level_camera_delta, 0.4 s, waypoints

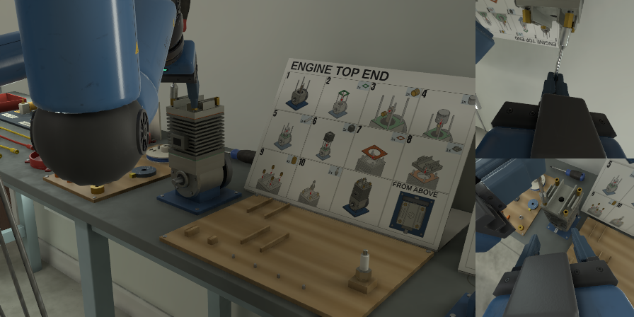R -114 190 910, 2 74 67, 100 1 -3, 65. L -118 125 1008, 85 11 52, -52 -6 85, 6. Base. Camera 415, 0 31 95, 100 0 0

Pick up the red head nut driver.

R500500500500500500500 L497501500499500500494 B500500500
